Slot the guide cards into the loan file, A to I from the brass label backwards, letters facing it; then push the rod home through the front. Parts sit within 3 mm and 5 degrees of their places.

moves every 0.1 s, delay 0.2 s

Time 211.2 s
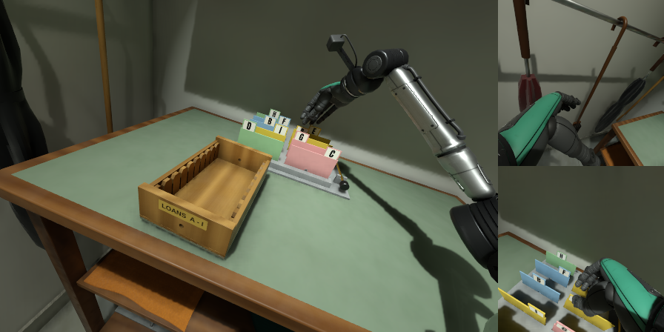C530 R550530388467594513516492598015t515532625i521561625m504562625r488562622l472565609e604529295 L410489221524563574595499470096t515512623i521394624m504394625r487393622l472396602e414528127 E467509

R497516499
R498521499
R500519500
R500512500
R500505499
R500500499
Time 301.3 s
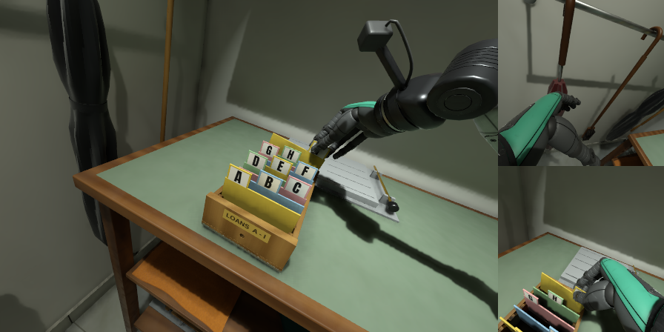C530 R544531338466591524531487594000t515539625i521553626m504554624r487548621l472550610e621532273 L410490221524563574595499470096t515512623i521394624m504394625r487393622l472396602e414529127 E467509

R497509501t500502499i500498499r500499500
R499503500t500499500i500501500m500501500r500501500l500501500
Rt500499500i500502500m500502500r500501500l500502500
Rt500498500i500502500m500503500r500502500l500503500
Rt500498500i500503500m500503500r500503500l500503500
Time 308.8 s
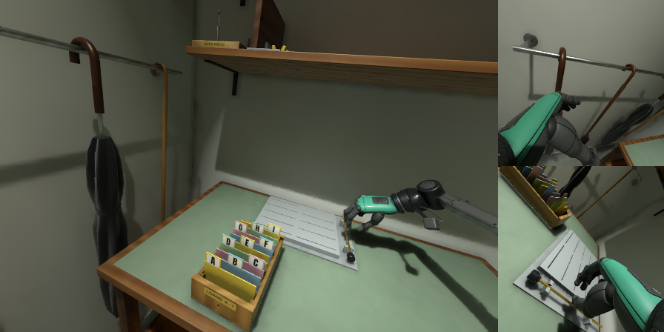C520 R598587380491596525407483532016t515531624i524563625m506562625r490540566l478539559e618539280 L398506237521563575596499473096t515512623i521394624m504394625r487393622l472396602e418532129 E467509

R497526498
R497526498
R498524499
R499520500
R500512500
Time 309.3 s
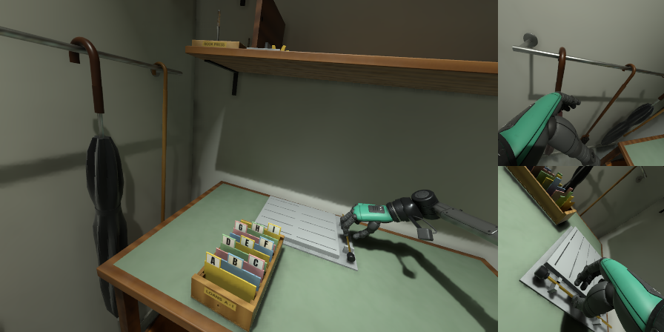C520 R597596379491596525407483533016t515531624i524563625m506562625r490540566l478539559e618540281 L398506237521563575596499473096t515512623i521394624m504394625r487393622l472396602e418532129 E467509

hold
hold
Rt500502500i500497500m500498500
Rt500505500i500495500m500496500
Rm500496500
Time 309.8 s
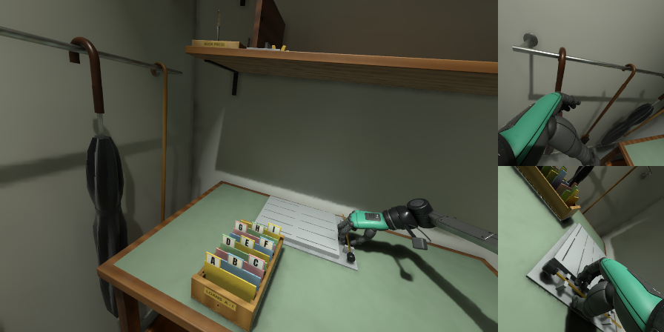C520 R597601379491596525407483533016t515531624i524562625m506562625r490540566l478539559e618541282 L398506237521563575596499473096t515512623i521394624m504394625r487393622l472396602e418532129 E467509

Rt500504500i500495500m500495500
Rt500504500i500495500m500495500
Ri500495500m500495500
Rt500504500i500494500m500498500
Rt500503499i499498499m500499499r500500499
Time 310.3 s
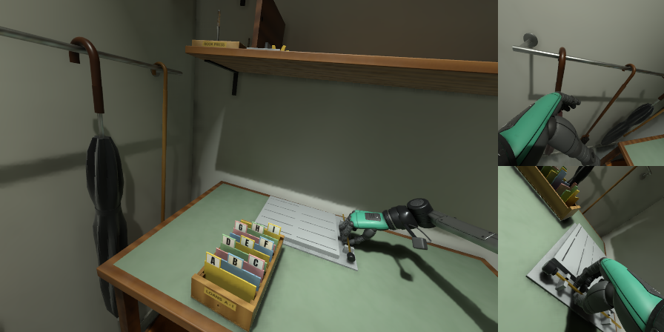C520 R597601379491596525407483533004t515537624i524555626m506556625r490540566l478539559e618541281 L398506237521563575596499473096t515512623i521394624m504394625r487393622l472396602e418532129 E467509

Rt501507497i499497498m500497498r500500497l501500498
hold
Rt501508497i499495498m500495498r500500497l501501497
Rt501507498r500500497
Rr500500497l500500498
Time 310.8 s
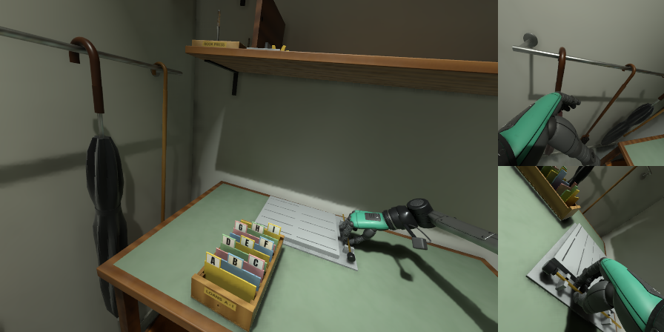C520 R597601379491596525407483533002t515538624i524555625m506555625r490540564l479539558e618541281 L398506237521563575596499473096t515512623i521394624m504394625r487393622l472396602e418532129 E467509

Rr500500497l500500498
hold
Rr500501497l500501498
Rt500504499i499498499m500498499r500500499l500500499
Rt500499500i500499500m500499500r500500501l500500501
Ri500501500m500501500
Rt500498500i500502500m500502500
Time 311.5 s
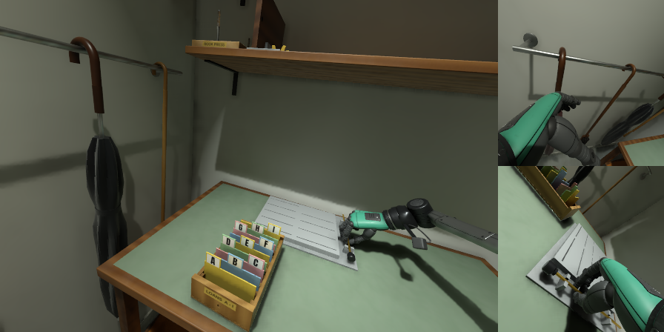C520 R597601379491596525407483532002t515538624i524554625m507555625r490541559l478540554e618541281 L398506237521563575596499473096t515512623i521394624m504394625r487393622l472396602e418532129 E467509

Rt500498500i500502500m500503500
Rt500497500i500503500m500503500
Rt500499500
Ri500503500m500502500r500500502l500500502
hold
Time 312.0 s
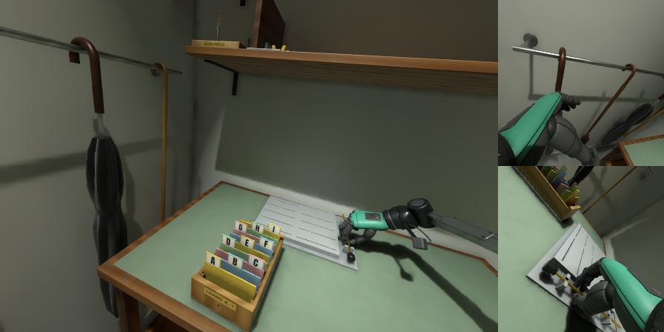C520 R597601379491596525407483533008t515535624i524557626m507558625r490540561l478540555e618541281 L398506237521563575596499473096t515512623i521394624m504394625r487393622l472396602e418532129 E467509

Rt500499500
Rr500500502l500500502
Rr500500502
R500499500t500504500i500494500m499495500r500500503l501499502
Rl501499502
Ri500493500m500495500
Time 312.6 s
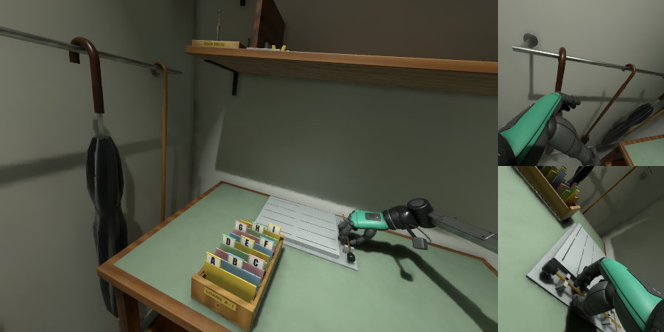C520 R597601379491596525407483533011t515533624i524560626m507560625r490540564l478540558e618541281 L398506237521563575596499473096t515512623i521394624m504394625r487393622l472396602e418532129 E467509

Rt500504500i499494499m500495499
Rt500501500i499497499m500499499
Rt501506498i498496498m500497498r500500499l500500498
Rt501507497r500500497
Rt501508498i499495499m500496499l501500497
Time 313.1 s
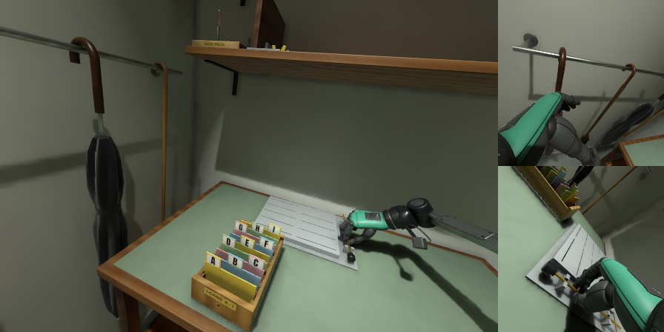C520 R597601379491596525407483532003t515536625i524554626m506555625r490540566l479539560e618541281 L398506237521563575596499473096t515512623i521394624m504394625r487393622l472396602e418532129 E467509

Ri499494498r500500497
Rr500500497l501501497
hold
R500498500i499495498r500500497l500500498
R500488499l500500498
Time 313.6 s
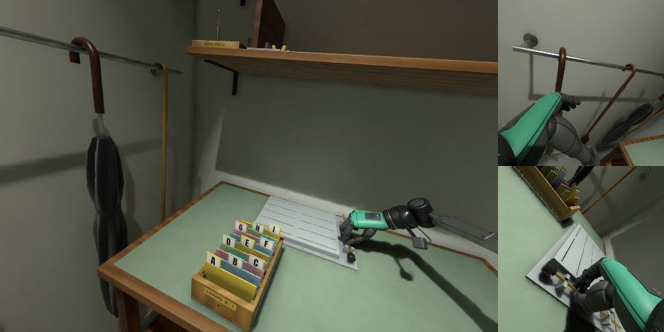C520 R597601379491596525407483533002t515537625i524554626m507554626r490540561l479540556e618541281 L398506237521563575596499473096t515512623i521394624m504394625r487393622l472396602e418532129 E467509

R500479499
R500481499r499501498l500501498
R500491500
hold
hold
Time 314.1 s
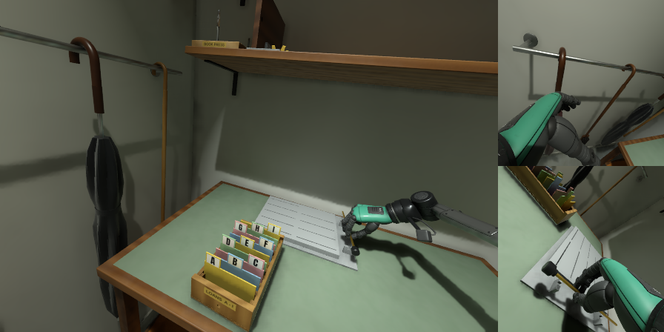C520 R597595379491596525407483533002t515537625i524553626m507554626r490540558l479540553e618540280 L398506237521563575596499473096t515512623i521394624m504394625r487393622l472396602e418532129 E467509

Ri499496499r500502499l500501500
hold
R499501500
R499507500502501500500
R499513500503503499500
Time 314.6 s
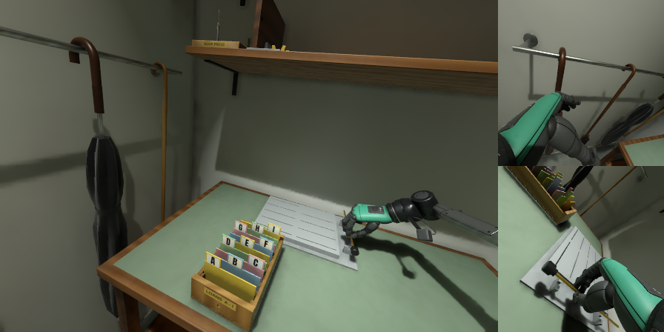C520 R597595379491596525407483533002t515537625i524554626m507554626r490542557l478541552e618540280 L398506237521563575596499473096t515512623i521394624m504394625r487393622l472396602e418532129 E467509

R499514499503503499500
R499512499t500506498i499497499m499497499
R500506500t500502500i500499500m500499500
Rt500499500i500501500m500501500
R500500500t500499500i500501500m500501500
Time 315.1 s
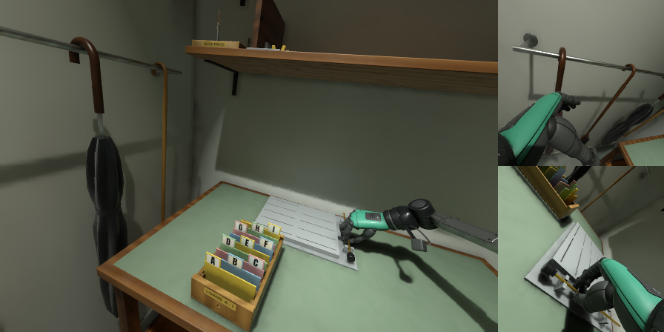C520 R596601379493596529408482535002t515537625i524554626m506554626r490543557l478542552e619540279 L398506237521563575596499473096t515512623i521394624m504394625r487393622l472396602e418532129 E467509

Rt500498500i500502500m500502500
Rt500498500i500503500m500503500
Rt500496500i500506500m500505500r500499501l500499501
Rt500498499i500505499r500498503l501498503
Rr500497504l500499503
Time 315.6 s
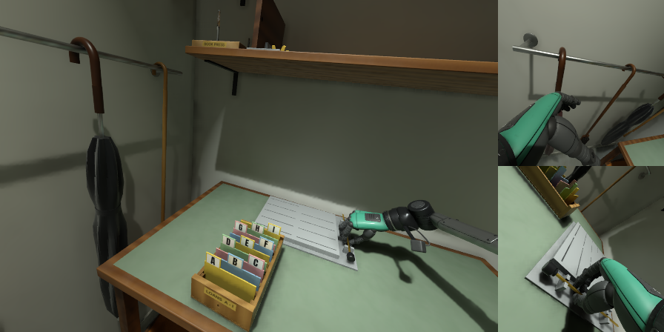C520 R596601379492596529408482535008t515534625i524557626m506557626r490542557l478542552e619540279 L398506237521563575596499473096t515512623i521394624m504394625r487393622l472396602e418532129 E467509

Rr500499506
Rm500500499l501498503
R500500500498498501500t500501500l501499503
R500500500497497501500t500502500i500497500m500496499r500500503l501499504
R500500500497497501500t500504500i500495500m500495500
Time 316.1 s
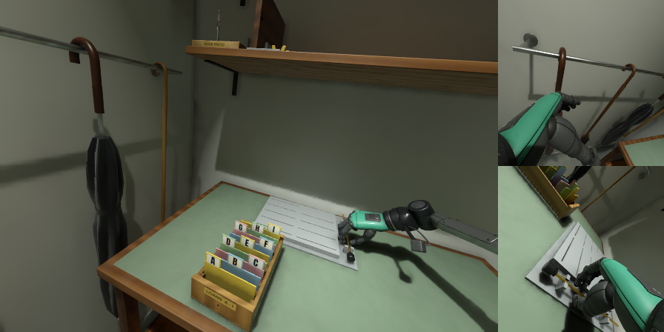C520 R596601379492596529408482535013t515533624i524561625m506560625r490540564l479539557e619540279 L398506237521563575596499473096t515512623i521394624m504394625r487393622l472396602e418532129 E467509

hold
R500500500t500503500i499495500m500496500
Rt500503500i500495500m500495500
Rt500499500i500495500m500499500
Rt500503499i500499499m500499499
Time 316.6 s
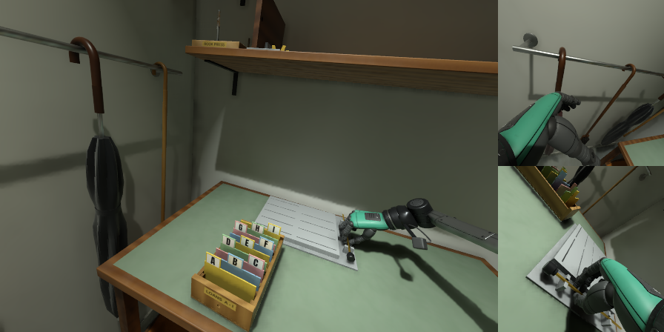C520 R596601379490596525407482532004t515536624i524555626m506555625r490540566l479539560e618541281 L398506237521563575596499473096t515512623i521394624m504394625r487393622l472396602e418532129 E467509

Rt501508497i499498498m500498498r500500497l500500498
Ri499499499l501500497
Ri499497499m500497499r500500497
Rt501506499r500500497l501500497
Rm499496499r500500497
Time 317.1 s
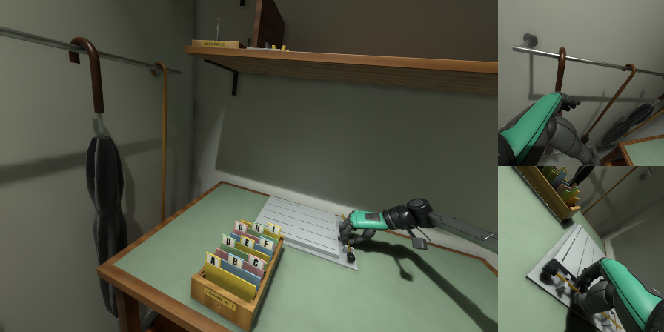C520 R596601379490596525407482532002t515537624i524555625m507555625r490540564l479539558e618541281 L398506237521563575596499473096t515512623i521394624m504394625r487393622l472396602e418532129 E467509

Rr500500497l500500498
Rr500500497l500501498
R500495500
R500488500
R500479499t501507498r500501499l500501499
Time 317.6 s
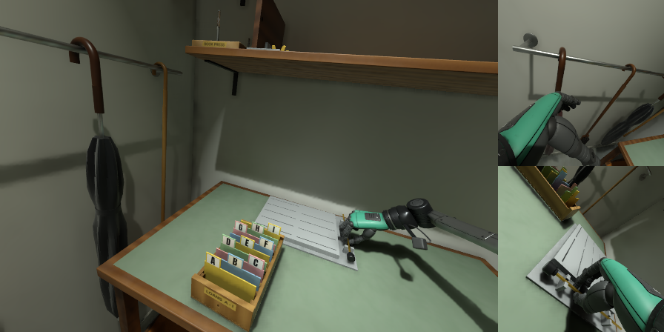C520 R596601379490596525407482532002t515537624i524554625m506554625r490540560l479539554e618541281 L398506237521563575596499473096t515512623i521394624m504394625r487393622l472396602e418532129 E467509

R499473499
R493473493
R483478483500501500500r499501499l500501499
R473485472e511494470
R467491466e511495465
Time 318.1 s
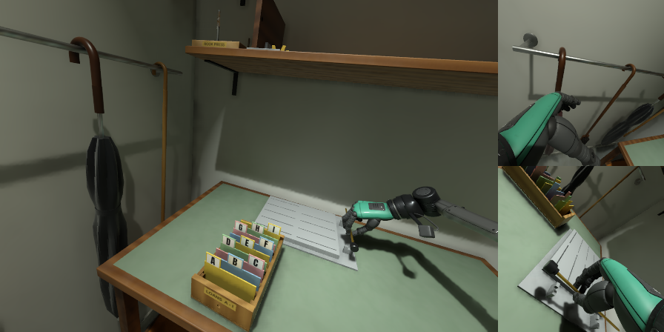C520 R595591377491596525407483532002t515537624i524554625m506554625r490541558l479541553e619539279 L398506237521563575596499473096t515512623i521394624m504394625r487393622l472396602e418532129 E467509

R465495464499501501500
R464495465499502501500
R465498464
R464497464500501500500
R464496464500501501500
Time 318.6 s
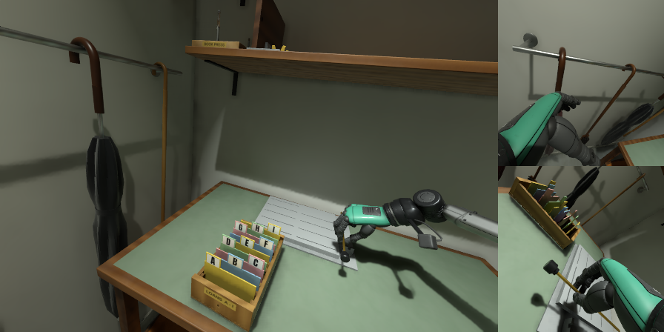C520 R579587361492596525408483535002t515537624i524554625m506554625r490541558l478541552e624535263 L398506237521563575596499473096t515512623i521394624m504394625r487393622l472396602e418532129 E467509

R464496464
R464496464499501501500
R465496464
R468497468500501500500
R474497473
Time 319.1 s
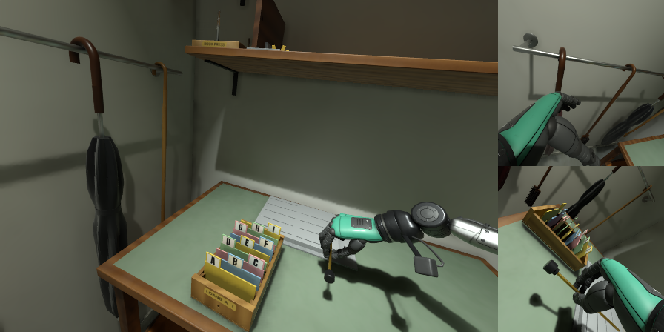C520 R561585342492596525409483537002t515537624i524554625m506554625r490541558l478541552e624530250 L398506237521563575596499473096t515512623i521394624m504394625r487393622l472396602e418532129 E467509

R482498482
hold
R498500498
hold
Rt500507498r500501499
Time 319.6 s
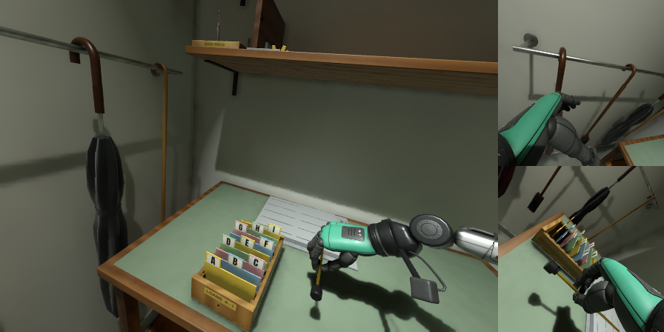C520 R552584333492596525409483538002t515537624i524554625m506554625r490541558l478541552e623524244 L398506237521563575596499473096t515512623i521394624m504394625r487393622l472396602e418532129 E467509

hold
R499499501
B500500499
R498500502 B500500498
R497500501 B499500496
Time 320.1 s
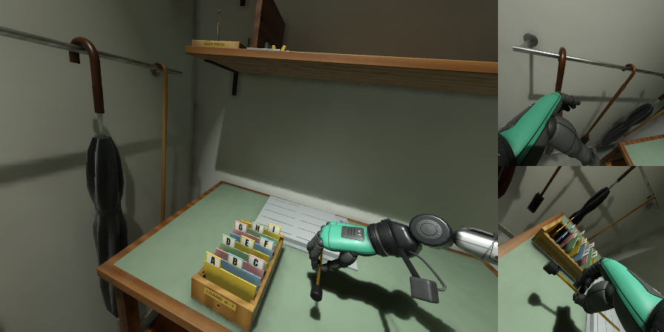C520 R552584332492596525409483538002t515537624i524554625m506554625r490542557l478541552e623524244 L398506237521563575596499473096t515512623i521394624m504394625r487393622l472396602e418532129 E467509

R495500502500499500500 B499500495
R494499502 B499500494
R493499503500498500500 B499500494
R492499503500498500500 B498500493
R491499503500498500500 B498500491
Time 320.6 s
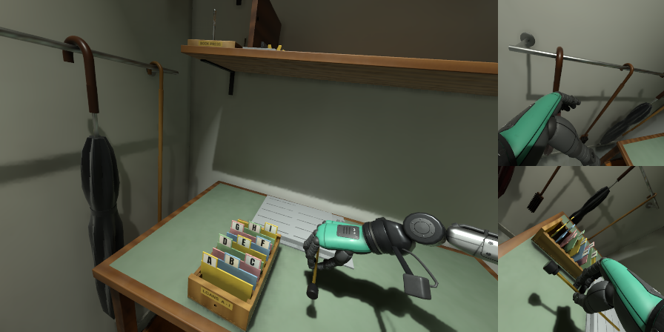C520 R550585333492596525409483537002t515537624i524554625m506554625r490542557l478541552e623524247 L398506237521563575596499473096t515512623i521394624m504394625r487393622l472396602e418532129 E467509

R490499503500498500500 B498500490
R489500504500498500500 B499499489
R487500505500498500500 B498499489
R487500505500498500500 B498500488
R486500505500497500500 B497500487
